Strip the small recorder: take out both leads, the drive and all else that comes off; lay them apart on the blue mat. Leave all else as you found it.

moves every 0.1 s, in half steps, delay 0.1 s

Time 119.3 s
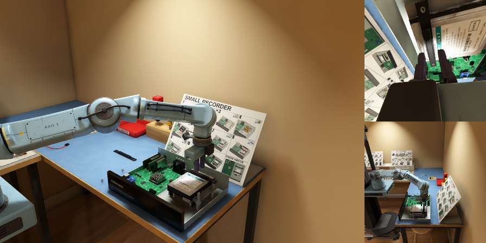C521 R522640493500600501437501422024e442583476

R500512500
R500526500
R497530497499500501500
R496522496
R497512497
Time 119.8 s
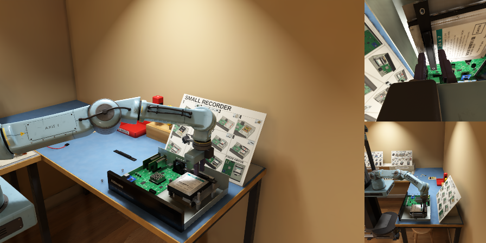C521 R522645493500600500437500422024e442585476

R499504499
R499500499
hold
hold
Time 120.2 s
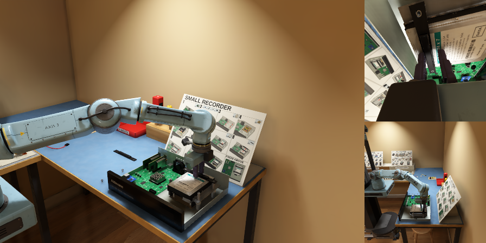C521 R522646492500600500437500422024e442585477

R500500500500500500476
hold
hold
hold
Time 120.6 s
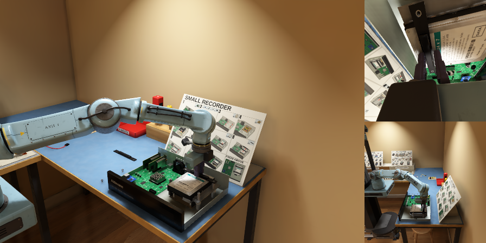C521 R521646492500600500437500422012e442584477

hold
hold
hold
hold
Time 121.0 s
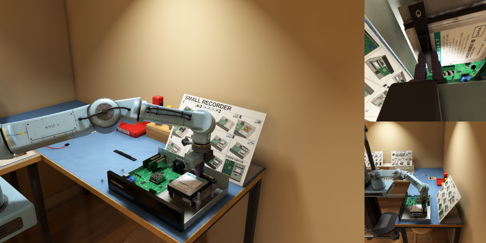C521 R521646492500600500437500422010e442584477

R497476503
R489456511
R466454534
R443470556
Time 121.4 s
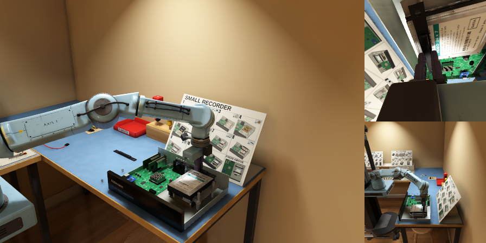C521 R518639495500600500437500422010e439577480

R431484570e435442574
R426496573
R424506574
R426508573
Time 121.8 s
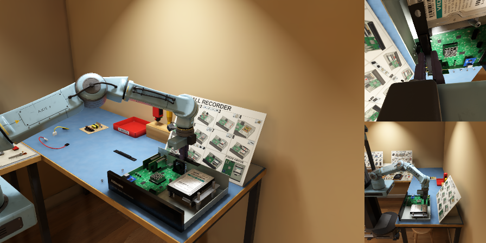C521 R503638511500600500437500422010e425566495

R426508573
R427510574
R424510574
R424510574
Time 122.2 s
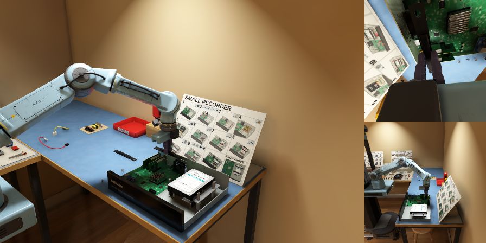C521 R488640525500600500437500422010e415562504

R424510574
R427510574
R425510575
R426510573e440506539
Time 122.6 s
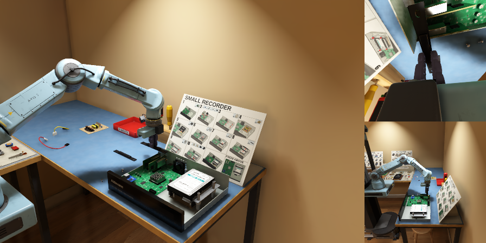C521 R470642543500600500437500422010e400560515

R426512573
R424516574
R426520573
R430526568
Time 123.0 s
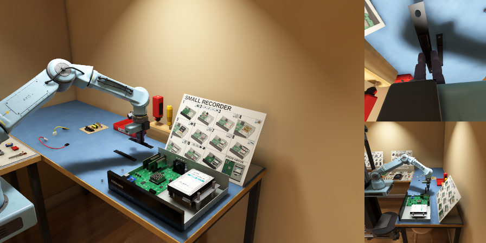C521 R456645557500600500437500422010e391562521

R444536557
R460544542
R477540522
R493532507
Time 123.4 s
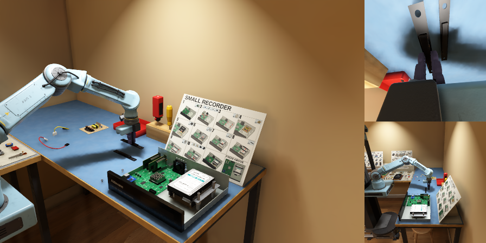C521 R445653568500600499437500422010e383568526

R500526500
R501526499
R500524500
R500524500
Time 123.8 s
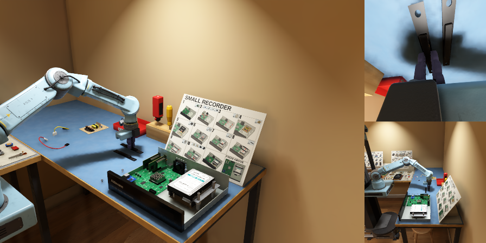C521 R445659568500600500437500422010e383571527

R500524500
R500522500
R500514500
hold
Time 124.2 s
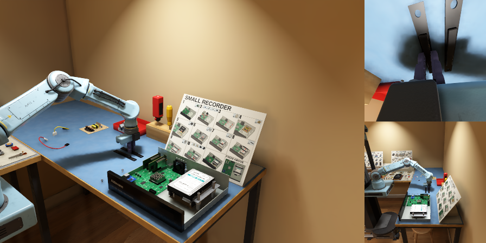C521 R445664568500600500437500422010e384575528

hold
R500500500
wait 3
R500500500500500500510
R500500500500500500509
hold
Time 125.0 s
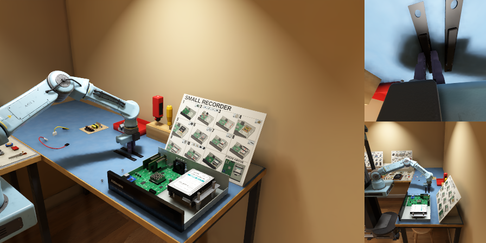C521 R445664568500600500437500422013e384575528

hold
hold
hold
R504484499501500499500
R510466493503500497540
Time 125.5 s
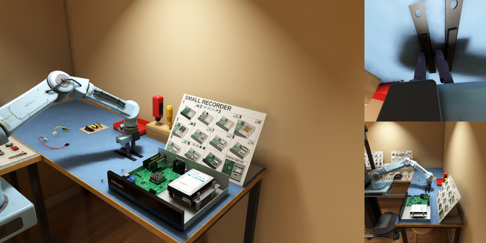C521 R445663568500600500437500422020e384574528

R522452468506500494540
R535448441511500492540
R546450424516500487540
R551458417517500486532
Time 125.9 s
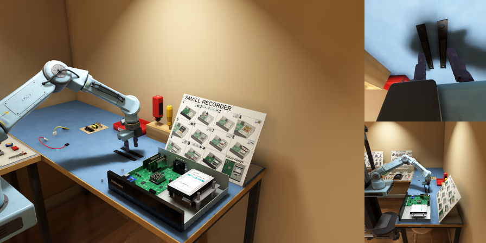C521 R451653559505600507437509423047e384564524

R552466413517500486500
R555466407519500485500
R552470410519500485500
R553470412517500486500e548444426
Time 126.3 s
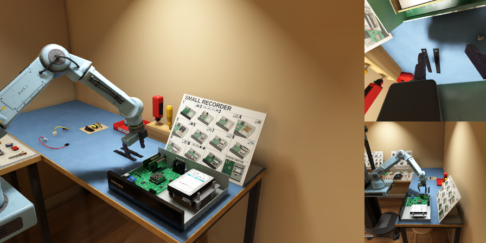C521 R462646540516597520439526425072e391548512

R555470410517500486500e551448417
R552470410519500485500e556450406
R552470410519500485500
R554470409519500485500
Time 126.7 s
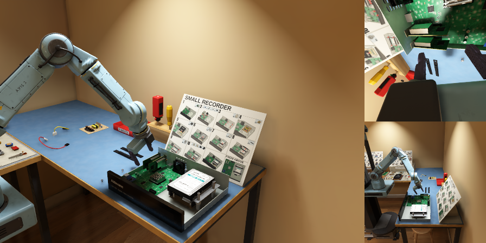C521 R473639521527590533443543430072e402536494

R552470410517500486500
R552470410517500486500
R554470409519500485500
R555470410519500485500
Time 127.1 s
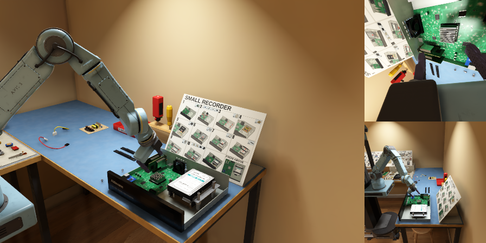C521 R485633501536582545448558437072e412529472

R554470409519498485500
R552472410519498485500
R552478410519500485500
R548486417517500486500
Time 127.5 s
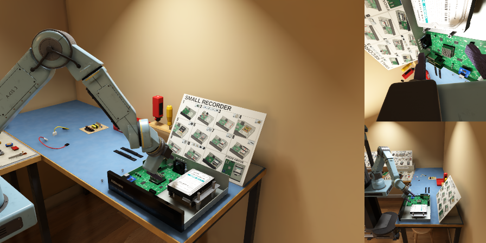C521 R498626479546568557457573447072e420530453

R536500437513500490500
R523512461507500493500
R512512483
hold
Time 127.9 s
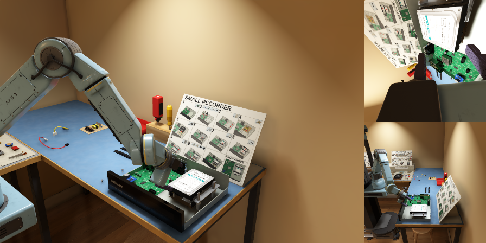C521 R503627470550562561461579452072e425533446

hold
hold
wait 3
R504520507
R511540514501500501500
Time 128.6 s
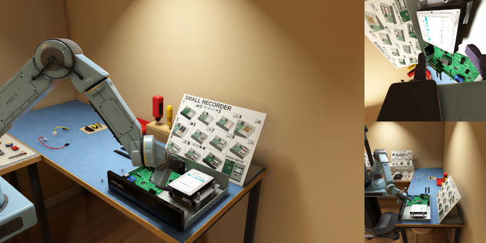C521 R503628470550562561461579452072e425533446

R517548520
R517546520
R514536520
R514526517
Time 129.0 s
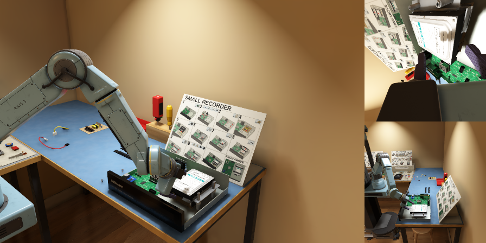C521 R507638474549562561461579452072e432542449

R513518516
R513516516
R507508510
R503502503501502499500
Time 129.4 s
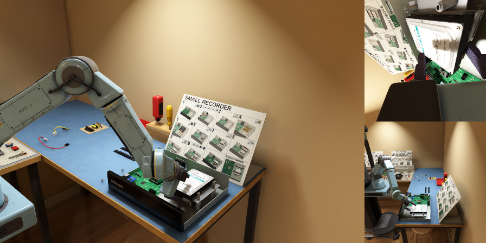C521 R509642477549562561461579452072e434545450

hold
R500500500500500500500
hold
hold
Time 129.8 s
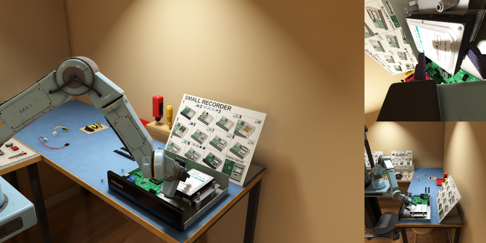C521 R509641478550561561461579453072e434546450

R500494500501500499500
R500486500503500497500
R499480499504500496500
R497476497506500494500
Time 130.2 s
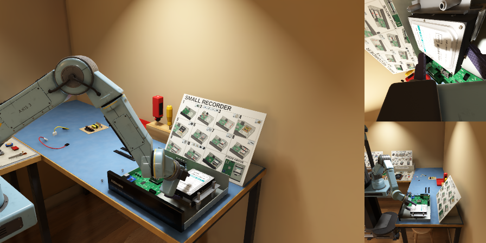C521 R509640477551560562462580454072e434545450

R497474497509500494500
R499472499509500494500
R500472500507500493500
R499472499510500490500
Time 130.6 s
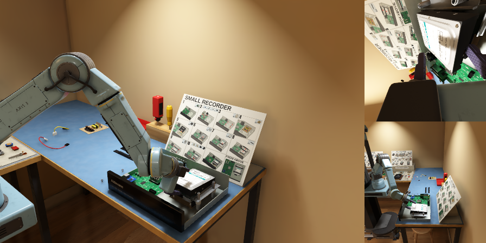C521 R509634477554553566466585459072e432542448

R499476496514500489500
R499482496516500487500
R497488497516500487500
R499494501516500487500
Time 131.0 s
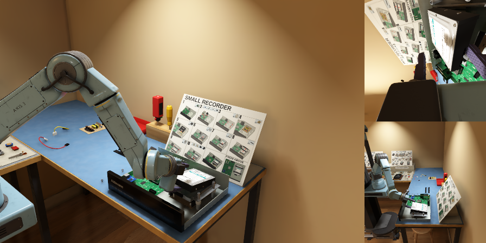C521 R509630476558542570473591468072e432541445

R506498509
R511502514
R514504520
R515506519500498500491
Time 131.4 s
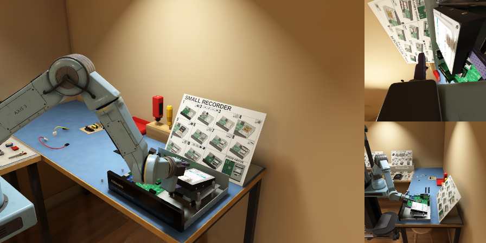C521 R510630478559536572477593472072e434544444

R510506513499498501500
R503508506497500503483
R500510500
R499510499496500504486
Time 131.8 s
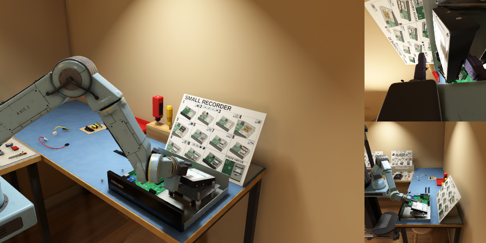C521 R511631480558538572476592471054e434545445

R499510499493500504500
R499506499494500503487
R499508496496500504500
R497508497496500504487
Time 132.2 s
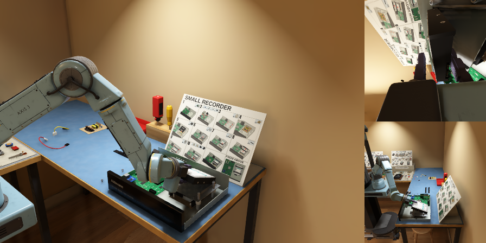C521 R511633479557542570473591467035e434545446

R497508497496500504500
R499506499496500504500
R499504499497500503497
hold
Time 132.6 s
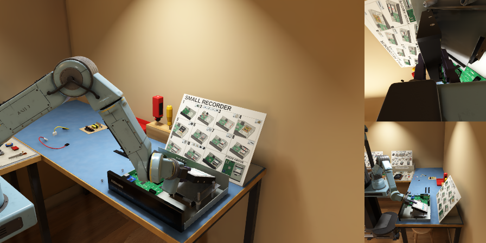C521 R511635479556546569470589464026e434545447

hold
R500500500500500500490
R500498500499500499490
R500498500499500499490
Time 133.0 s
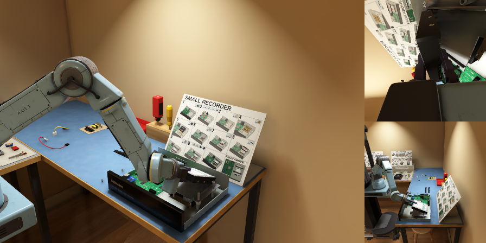C521 R511635479556546569470589465026e434545447

hold
hold
hold
R496480496
R493460493
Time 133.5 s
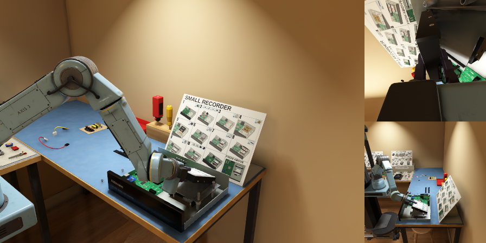C521 R510635479556546569470589464026e434544447

R493444493500500500500
R489442494
R469446511501490499500
R442454532503480497500
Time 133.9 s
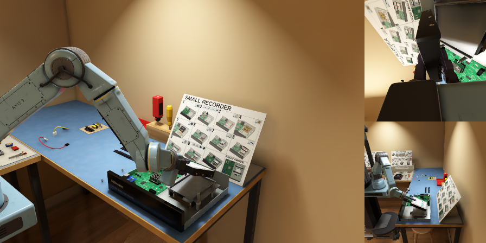C521 R508624477555548568470588463026e427535446

R419472548501472499500
R405490557501466499500
R399502560501464499500
R399508560501464499500
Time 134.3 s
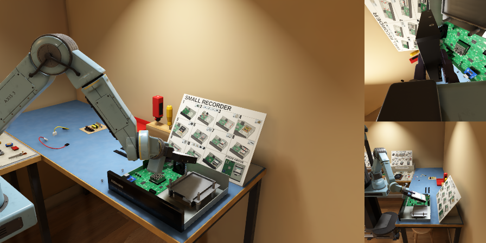C521 R490620488538548579479588457026e421529447

R397510561501464499500
R397512558501464499500
R397512558501464499500
R397512558501464499500
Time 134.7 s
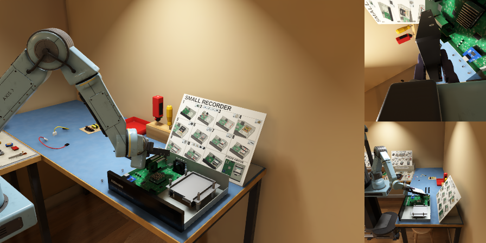C521 R471622499519548585490588453026e419528449

R397512558501464499500e493498515
R396512557500466500500e494500517
R397510555500466500500
R396512557501464499500
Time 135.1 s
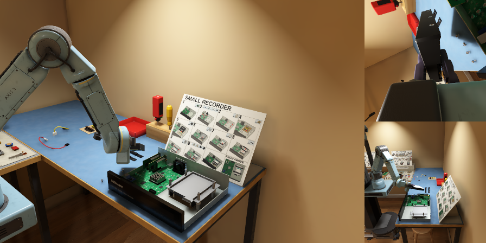C521 R449625511497549587502587451026e417527453

R396512557503464500500
R399510554501464501500
R397510552500464500500
R399512554500466500500
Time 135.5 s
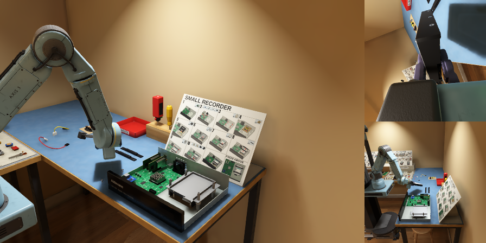C521 R427628524474549583515587453026e415527461

R399510554501466501500
R399510554501466501500
R402512551501466501500
R403516550500466500500
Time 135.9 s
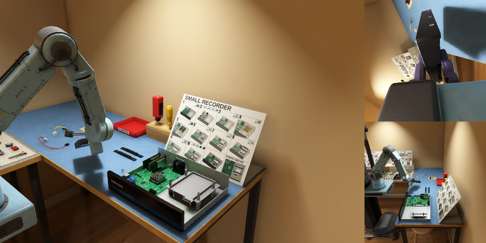C521 R402631537451550572528587459026e412531475

R403524550500466500500
R410530546501468501500
R435538533501476501500
R460540519501486501500
